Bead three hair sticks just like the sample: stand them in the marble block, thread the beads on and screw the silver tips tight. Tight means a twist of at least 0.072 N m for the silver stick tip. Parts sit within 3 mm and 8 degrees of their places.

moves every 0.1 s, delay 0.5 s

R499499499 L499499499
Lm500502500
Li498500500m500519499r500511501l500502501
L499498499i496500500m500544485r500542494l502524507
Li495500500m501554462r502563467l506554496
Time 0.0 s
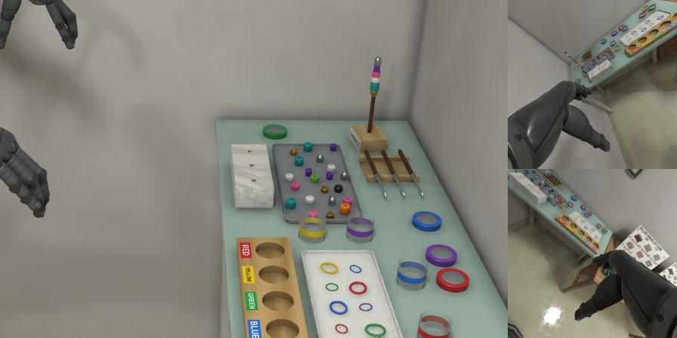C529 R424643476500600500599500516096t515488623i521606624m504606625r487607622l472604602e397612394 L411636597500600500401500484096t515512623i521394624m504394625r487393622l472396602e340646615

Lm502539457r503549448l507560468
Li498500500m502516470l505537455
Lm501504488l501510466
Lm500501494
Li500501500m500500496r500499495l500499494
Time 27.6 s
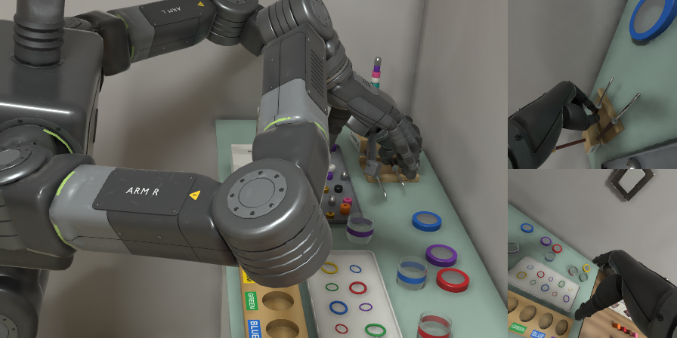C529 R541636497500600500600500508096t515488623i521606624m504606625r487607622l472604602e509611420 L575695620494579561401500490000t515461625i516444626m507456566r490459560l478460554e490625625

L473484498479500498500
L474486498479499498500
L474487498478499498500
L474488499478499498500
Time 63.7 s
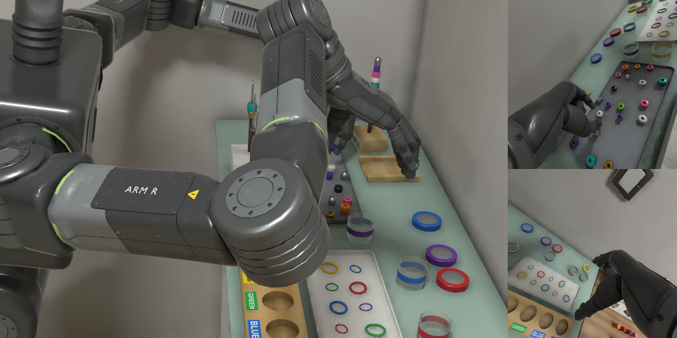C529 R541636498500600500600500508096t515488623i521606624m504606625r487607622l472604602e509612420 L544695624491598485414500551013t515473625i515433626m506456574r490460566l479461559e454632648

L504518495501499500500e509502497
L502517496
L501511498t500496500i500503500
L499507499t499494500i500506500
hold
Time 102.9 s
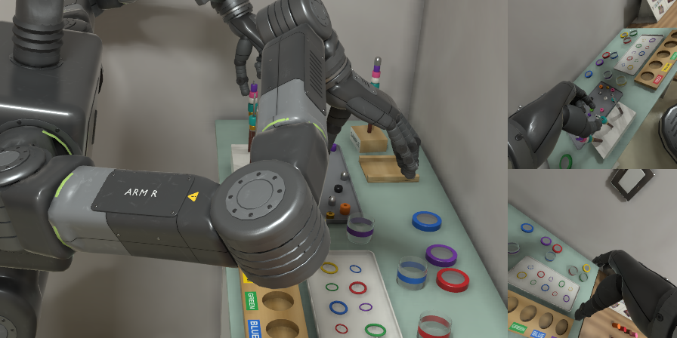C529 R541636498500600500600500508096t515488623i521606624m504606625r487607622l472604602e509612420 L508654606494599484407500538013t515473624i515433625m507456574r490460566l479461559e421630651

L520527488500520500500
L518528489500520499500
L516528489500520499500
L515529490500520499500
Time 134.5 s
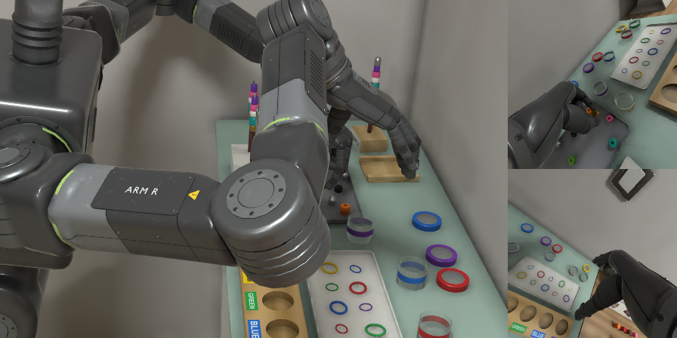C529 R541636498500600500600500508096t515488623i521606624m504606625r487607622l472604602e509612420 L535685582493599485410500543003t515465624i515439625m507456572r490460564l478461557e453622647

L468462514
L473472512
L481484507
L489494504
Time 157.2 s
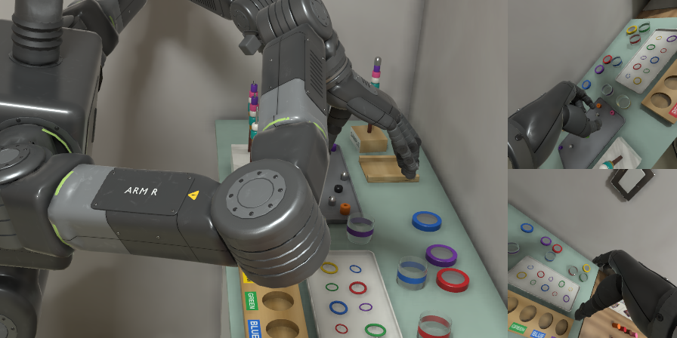C529 R541636498500600500600500508096t515488623i521606624m504606625r487607622l472604602e509612420 L528668579495600498402496521012t515473625i515434625m507457574r490460566l478461560e456614645

L503537496502485499500
L502533498501490499500
L500524499
L499513499
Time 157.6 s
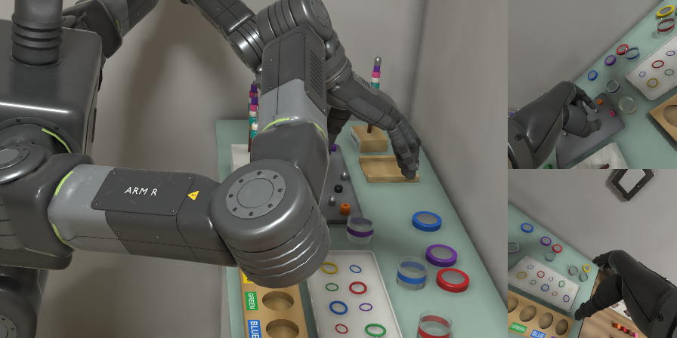C529 R541636497500600500600500508096t515488623i521606624m504606625r487607622l472604602e509612420 L531679578498600501400498494012t515473625i515434625m507457574r490460566l478461560e467613640

hold
hold
L499499500
hold
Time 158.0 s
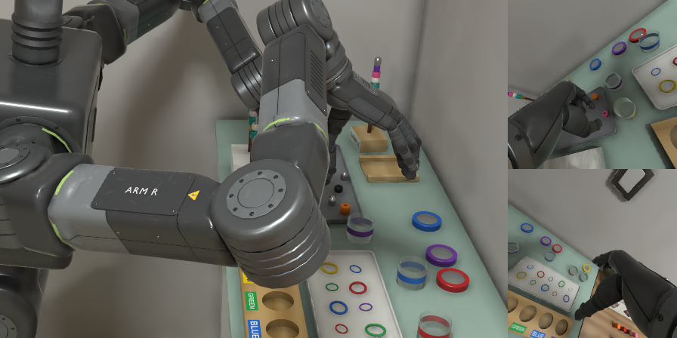C529 R541636497500600500600500508096t515488623i521606624m504606625r487607622l472604602e509612420 L533693576499600503403499476012t515473625i515434625m507457574r490460566l478461560e476618636

hold
hold
L502503500501500500500
L506508501
L507515502501499500500e508504495
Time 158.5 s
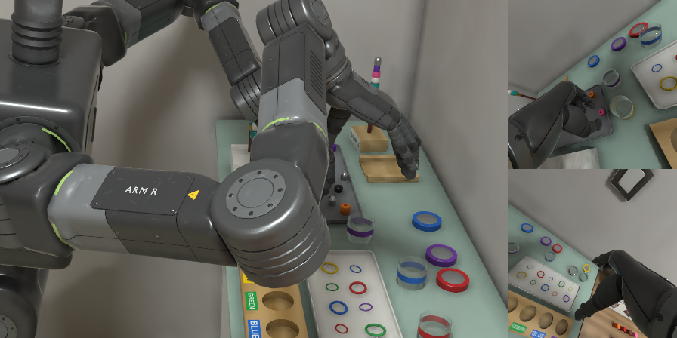C529 R541636497500600500600500508096t515488623i521606624m504606625r487607622l472604602e509612420 L532695576499600503403499476012t515473625i515434625m507457574r490460566l478461560e476619636

L506518502
L503517501
L501513500t500497500i500501501
L499507499t500494500i500503501
L499503499i500505500
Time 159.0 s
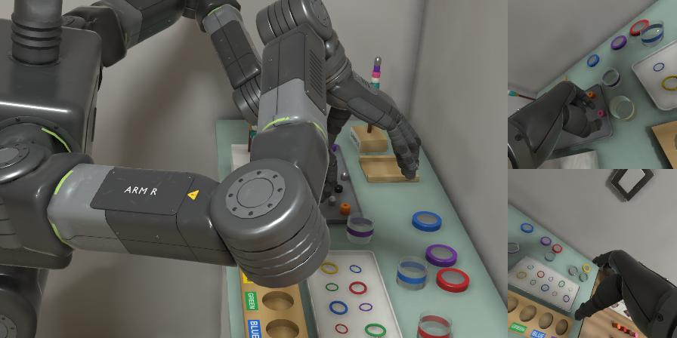C529 R541636497500600500600500508096t515488623i521606624m504606625r487607622l472604602e509612420 L534698577498600504403499475012t515473625i515434625m507457574r490460566l478461560e478620635

Lt500495500i501507500
Lt500495500i501507500
Lt500499500i500503500
Lt500497498i500504498m499500499r500500499l501500499
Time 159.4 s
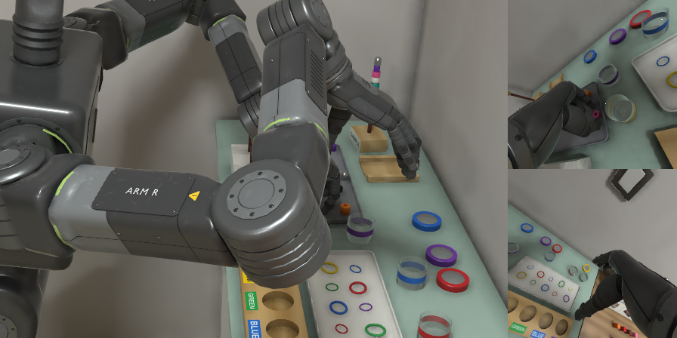C529 R541636497500600500600500508096t515488623i521606624m504606625r487607622l472604602e509612420 L535704577498600504403500475009t515470625i515435626m507457574r490460566l478461560e479623634

Lm500500498r500499498l501500498
Lm500500497
Lr499499498l500500498
hold
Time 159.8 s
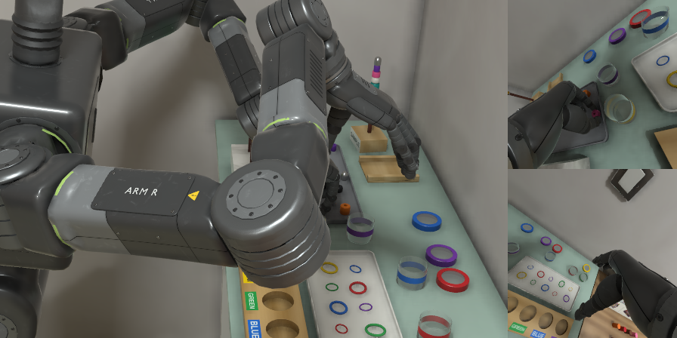C529 R541636497500600500600500508096t515488623i521606624m504606625r487607622l472604602e509612420 L536704577499600504403500475004t515467625i516439627m507457574r490460566l478461560e479623634

hold
L499494500
L499486500
L498472500500502499500
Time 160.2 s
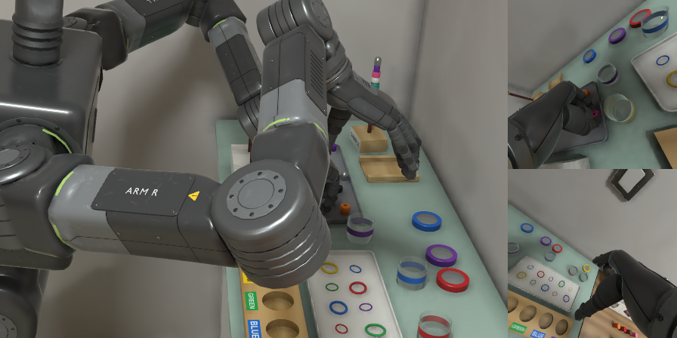C529 R541636497500600500600500508096t515488623i521606624m504606625r487607622l472604602e509612420 L535704577499600504403500475004t515467624i515439625m507457571r490459563l479461557e479623634

L496461501500504500500e486480507
L492449504500509500500e475476513
Re500500500 L488444507500515500500e463478519
L483445510500519500500e454486523
L481449512500520500500
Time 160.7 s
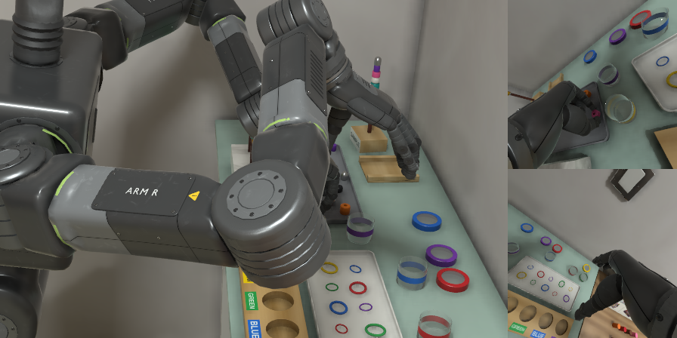C529 R541636497500600500600500508096t515488623i521606624m504606625r487607622l472604602e509612420 L535701577499600504403500475004t515467624i515439625m507457571r490459563l479461557e478621635

L477453514500521500500
L475455516500521500500
L469456519500521500500
L466458521500519500500
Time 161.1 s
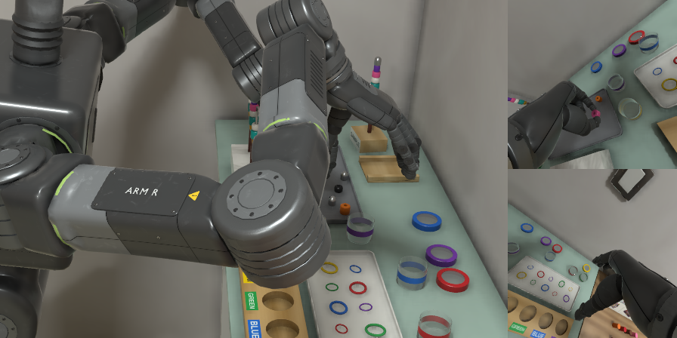C529 R541636497500600500600500508096t515488623i521606624m504606625r487607622l472604602e509612420 L532682579500600504401500490004t515467624i515439625m507457571r490459563l479461557e464613642

L466467520501514501500
L470477518501509501500
L479491512
L488500507
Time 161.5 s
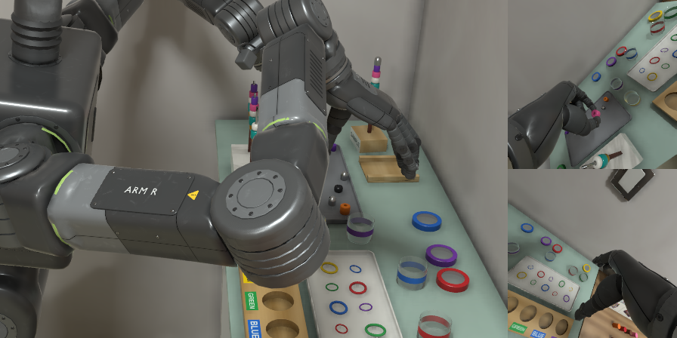C529 R541636498500600500600500508096t515488623i521606624m504606625r487607622l472604602e509612420 L523664585501600504402501518004t515467624i515439625m507457571r490459563l479461557e444616649

L495503502
Lt501497500m500500499
hold
hold
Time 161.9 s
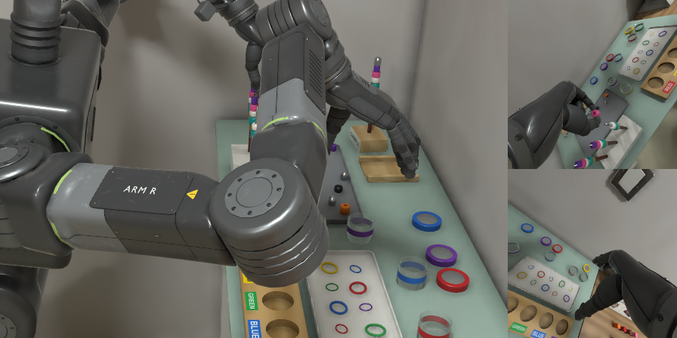C529 R541636498500600500600500508096t515488623i521606624m504606625r487607622l472604602e509612420 L511652592502600504406501534004t515467624i515439625m507457571r490459563l479461557e433623651

hold
L498502497
L497504495500501500500
L497507495
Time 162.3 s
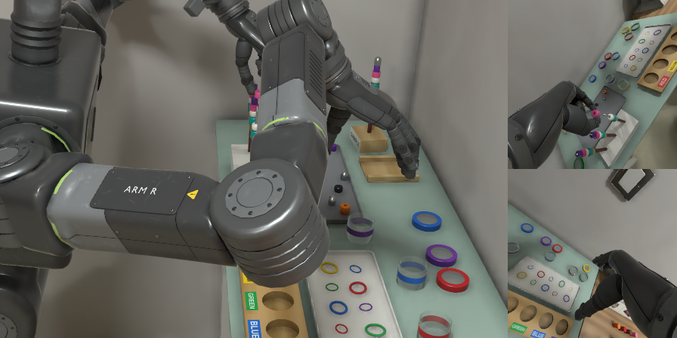C529 R541636498500600500600500508096t515488623i521606624m504606625r487607622l472604602e509612420 L508653594502600504406500535004t515467624i515439625m507456571r490459563l479461557e429626651

L498507496
L498508498
L499509499
L499513499
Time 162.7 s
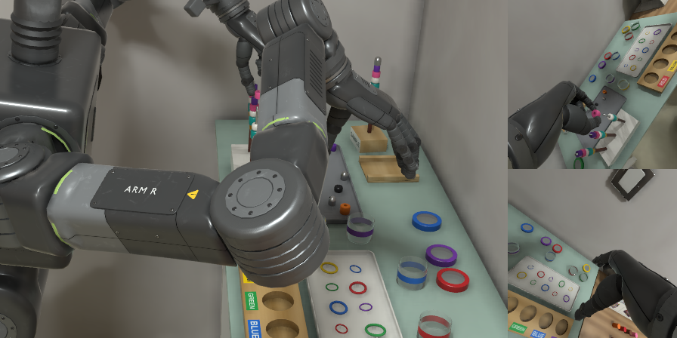C529 R541636498500600500600500508096t515488623i521606624m504606625r487607622l472604602e509612420 L508654593501600504406500535004t515467624i515439625m507456571r490459563l479461557e429626651

L499516499
L499515499
L499511499t500498500i500502500
L499507498t500499500i500501500
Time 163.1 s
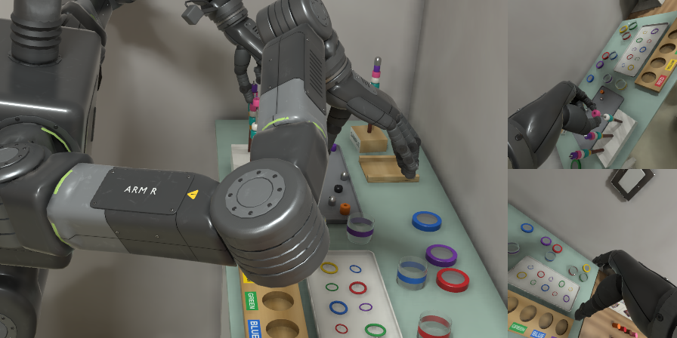C529 R541636498500600500600500508096t515488623i521606624m504606625r487607622l472604602e509612420 L508657592501600504406500535004t515467624i515439625m507456571r490459563l479461557e428627651

L500503499t500501500i500499500
L500500499t500501500
Lt500502500i500498500
Lt500503500i499497500
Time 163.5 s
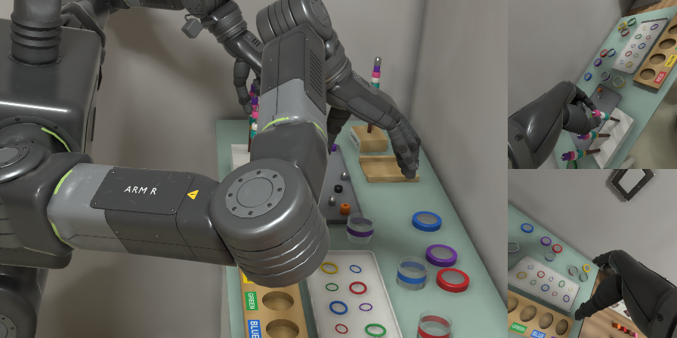C529 R541636498500600500600500508096t515488623i521606624m504606625r487607622l472604602e509612420 L508663593501600504407500536004t515467625i515439625m507456571r490459563l479461557e427629651

Lt500504500i499496500
Li500497500m500500502r500500502l500500501
Ll500500502
Lm500500502
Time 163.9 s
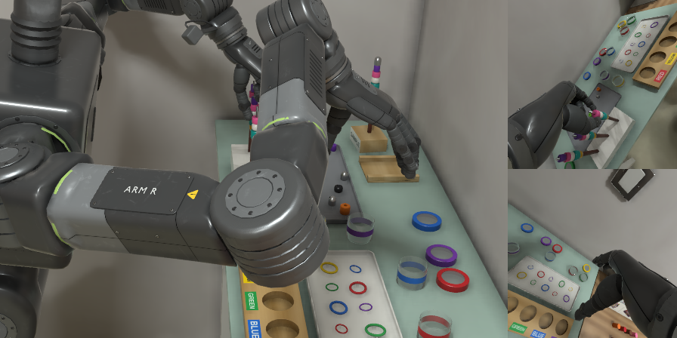C529 R541636498500600500600500508096t515488623i521606624m504606625r487607622l472604602e509612420 L508665592501600504407500535006t515468625i515438626m507457570r490459563l479461557e427629651

L499496499m500500502r500500501
L499491499r500501501l501500501
L501485502
L505481506501500500500
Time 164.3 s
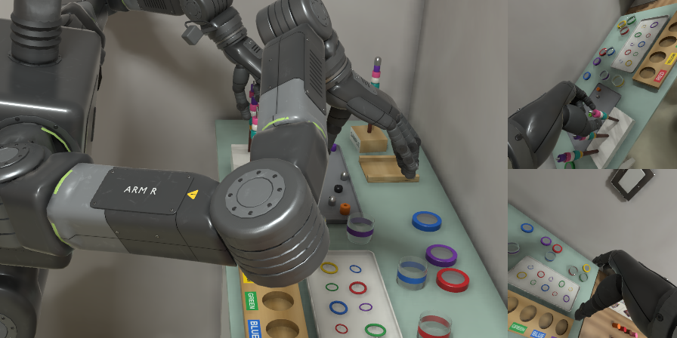C529 R541636498500600500600500508096t515488623i521606624m504606625r487607622l472604602e509612420 L508665592501600504406500535012t515472625i515434626m507457572r490459564l478461558e427629651

L512483514501499500500t500498500i500502500
L519490523502499500500
L525501532503498499500
L529510538504497498500
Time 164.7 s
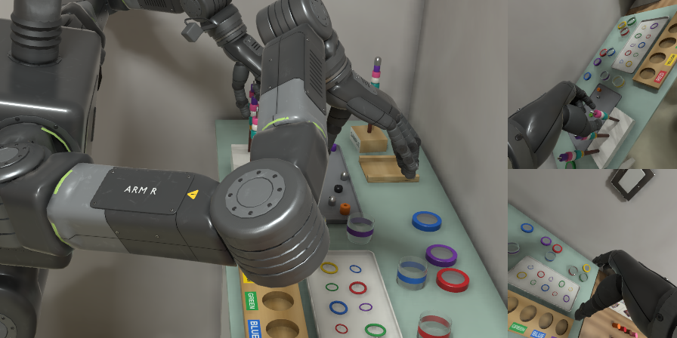C529 R541636498500600500600500508096t515488623i521606624m504606625r487607622l472604602e509612420 L508662593501600504406500535012t515472625i515434626m507457574r490460566l479461559e427629651

L531517540505495498500
L531521540506495498500
L530525539506495498500
L530527537506495498500
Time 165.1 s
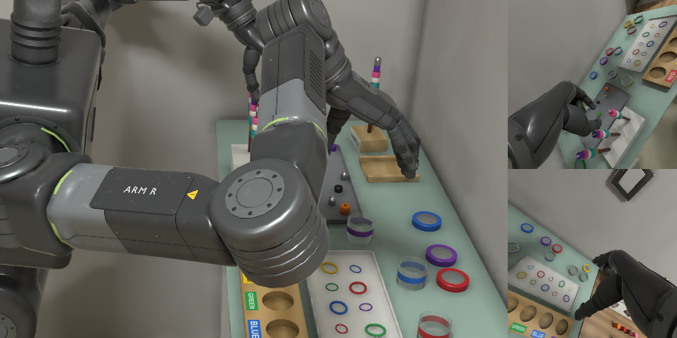C529 R541636498500600500600500508096t515488623i521606624m504606625r487607622l472604602e509612420 L515658601502600506406499534010t515471625i515436626m507457574r490460566l479461560e429627651

Re501500500 L529529537506494498500e514493499
L529531536506495497500
L528531536506495497500
L526534534505496498500
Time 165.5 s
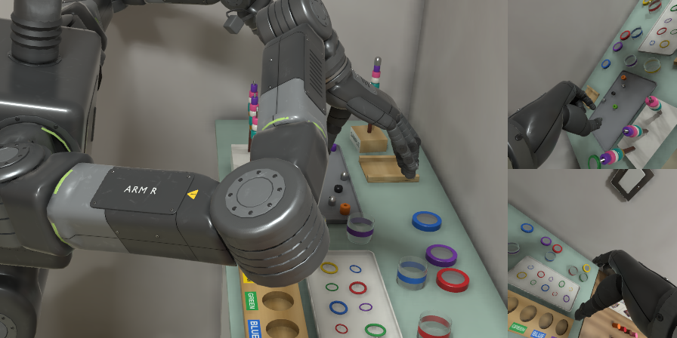C529 R541636498500600500600500508096t515488623i521606624m504606625r487607622l472604602e509612420 L527666618503599513404499528009t515471625i515436626m507457574r490460566l479461560e432627651

L523533530504497498500
L519531525
L513525517502499499500
L507518509
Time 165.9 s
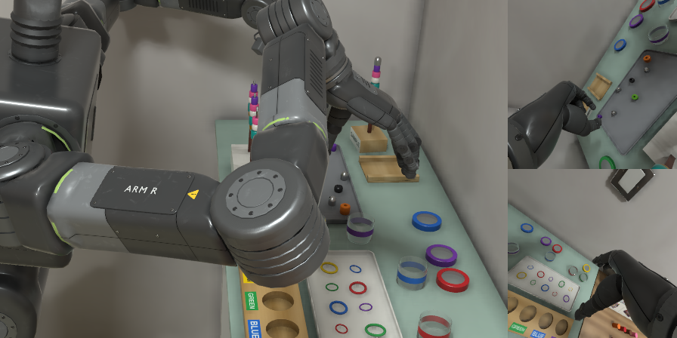C529 R541636498500600500600500508096t515488623i521606624m504606625r487607622l472604602e509612420 L538679633504598520402499521009t515470625i515436626m507457574r490460566l479461560e438624651

L502510502
hold
hold
L500499499
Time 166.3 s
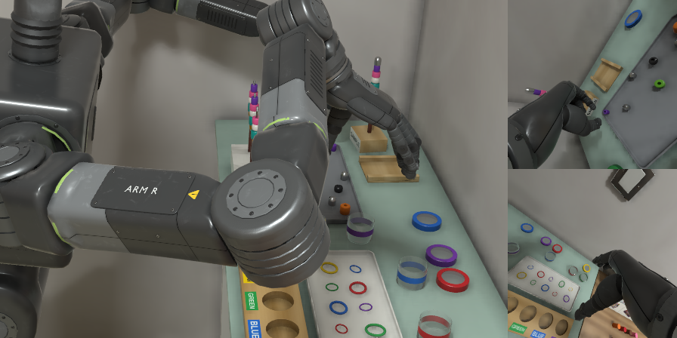C529 R541636498500600500600500508096t515488623i521606624m504606625r487607622l472604602e509612420 L546691644504597524402499518009t515470625i515436626m507457574r490460566l479461560e446624650

L500499499
hold
L502501498
L504505498
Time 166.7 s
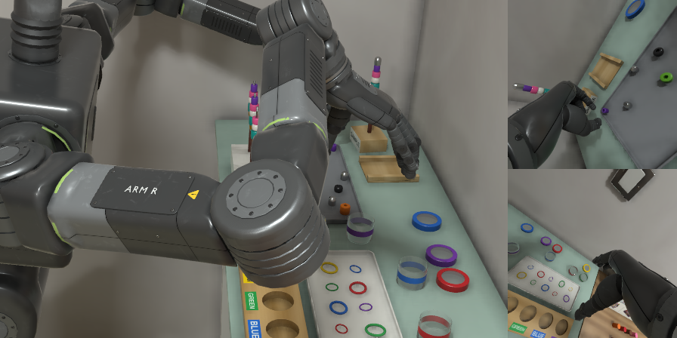C529 R541636498500600500600500508096t515488623i521606624m504606625r487607622l472604602e509612420 L546694645504597524402499518009t515470625i515436626m507457574r490460566l479461560e447625649

L506511497
L506515498499500499500
L505513498
L502509499
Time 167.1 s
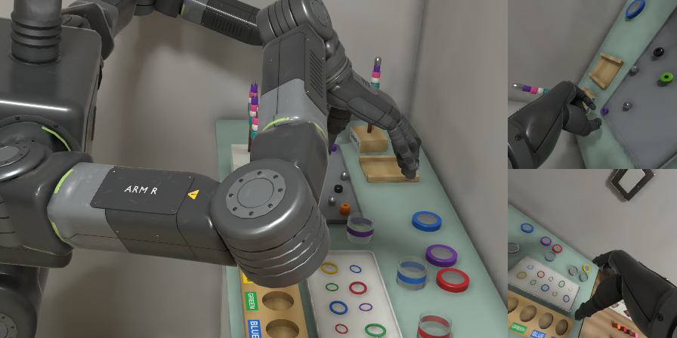C529 R541636498500600500600500508096t515488623i521606624m504606625r487607622l472604602e509612420 L547694645504597524402500518009t515470625i515436626m507457574r490460566l479461560e447625649

L500505499
L499505499
L500504499
L502503499t500496500i500504500
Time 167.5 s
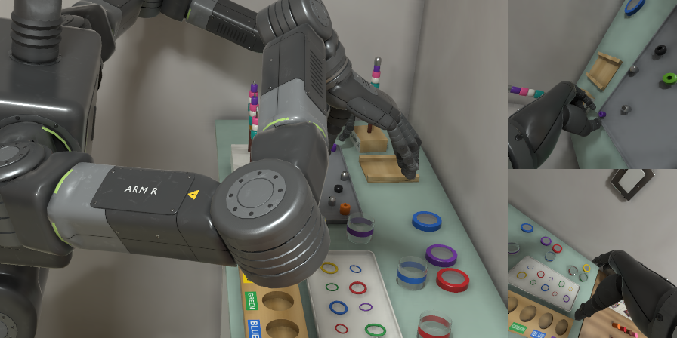C529 R541636498500600500600500508096t515488623i521606624m504606625r487607622l472604602e509612420 L550700644505597523402500518009t515470625i515436626m507457574r490460566l479461560e451625648

L502501498t500494500i500506500
L500500498t500494500i501506500
L498500499t500494500i501507500
L497500500t500498500
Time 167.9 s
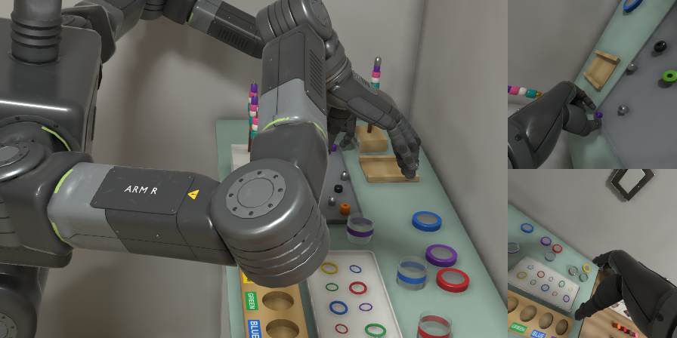C529 R541636498500600500600500508096t515488623i521606624m504606625r487607622l472604602e509612420 L550703645505597524402500518009t515470625i515436626m507457574r490460566l479461560e452626648

L497500500t500496498i500505498m500500499l500500499
L496501500m500500498r500500498l500500498
Lm500500497
L498500500r500499498l500500498
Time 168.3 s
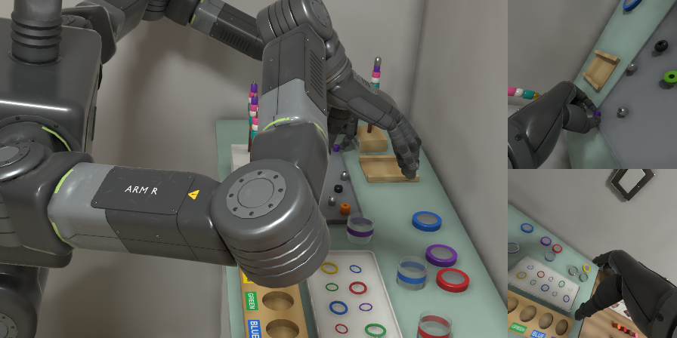C529 R541636498500600500600500508096t515488623i521606624m504606625r487607622l472604602e509612420 L551703644505597524402501518002t515465625i516440626m507457574r490460566l479461560e453626648

hold
hold
hold
L498494499
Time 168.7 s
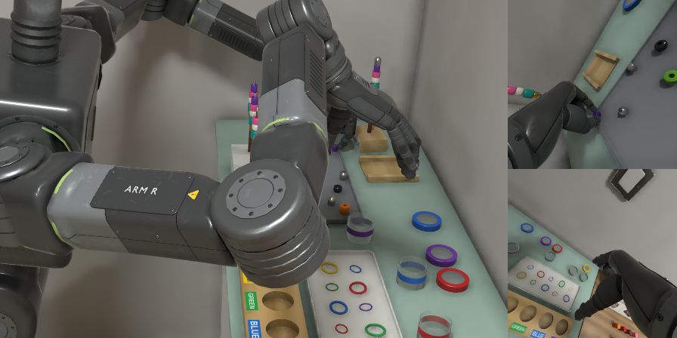C529 R541636498500600500600500508096t515488623i521606624m504606625r487607622l472604602e509612420 L550703644505597523402501518001t515465624i516441626m507456572r490460564l479461558e452626648

L498488499
L495478495
L491471489501501500500
L484464480
L478459473500502500500
L473458468500503501500
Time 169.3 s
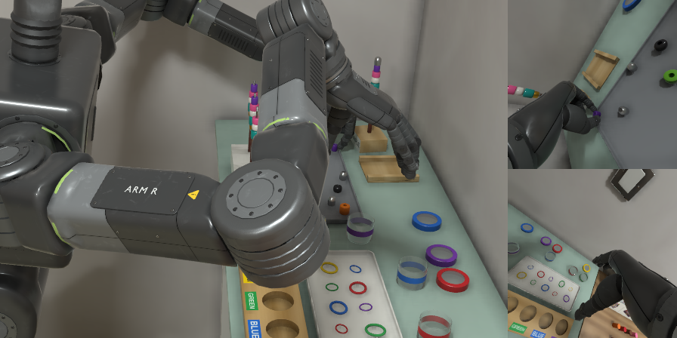C529 R541636498500600500600500508096t515488623i521606624m504606625r487607622l472604602e509612420 L550703644505597523402501518001t515465624i516441626m507456571r490459563l478461557e452626648

L471459466500504501500
L471461465500505501500
L470461464500505501500
L469463464500505501500
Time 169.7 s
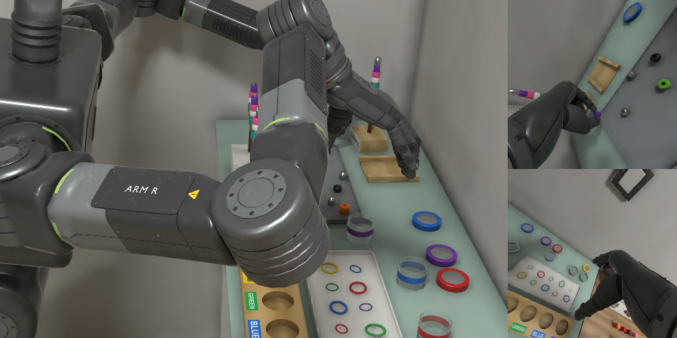C529 R541636498500600500600500508096t515488623i521606624m504606625r487607622l472604602e509612420 L546691639505597524402501519001t515465624i516441626m507456571r490459563l478461557e444625650

L468463463500505501500
L468465462500505501500
L468465461500505501500
L468467461500504501500
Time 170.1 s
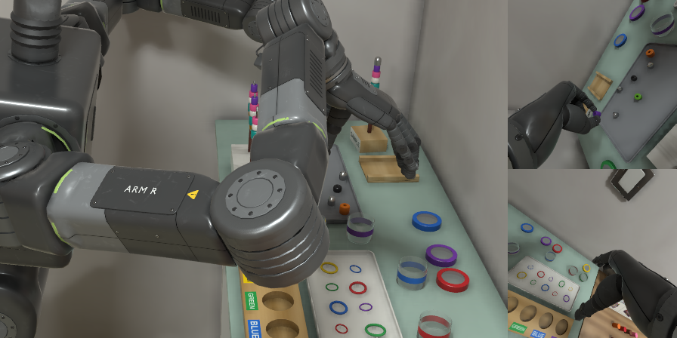C529 R541636498500600500600500508096t515488623i521606624m504606625r487607622l472604602e509612420 L535676626506597524403500525001t515465624i516441626m507456571r490459563l478461557e435626651

L468470461500504501500
L471477465
L475484470t501497500m500500499r500500499
L483494479499501501500
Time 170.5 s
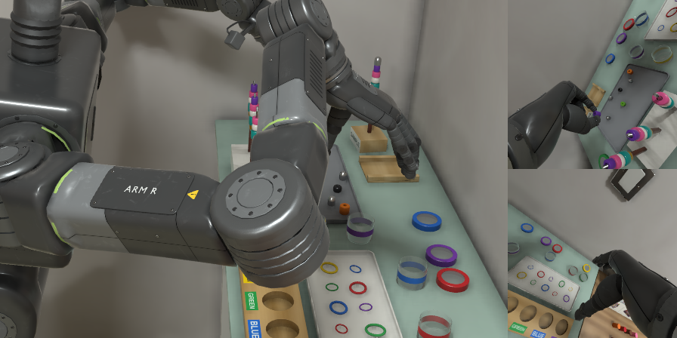C529 R541636498500600500600500508096t515488623i521606624m504606625r487607622l472604602e509612420 L523662612508597524405500531001t515465624i516441626m507456571r490459563l478461557e432626651

L490501487
hold
hold
hold
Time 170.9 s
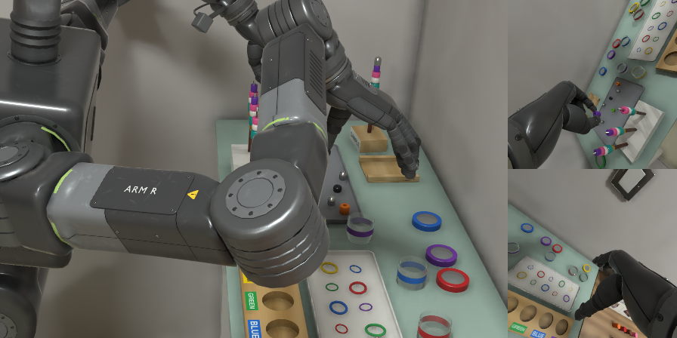C529 R541636498500600500600500508096t515488623i521606624m504606625r487607622l472604602e509612420 L512652598509597524406500535001t515465624i516441626m507456571r490459563l478461557e433623651

L498501496
L497504493
L497506493
L498506495500499500500
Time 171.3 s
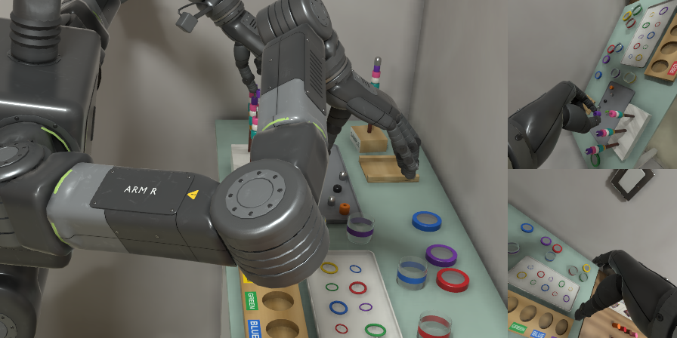C529 R541636498500600500600500508096t515488623i521606624m504606625r487607622l472604602e509612420 L509652594508597523407499536001t515465625i516442626m507456570r490459562l478461557e434623651

L499507497
L499507499
L499509499
L499509499500500499500
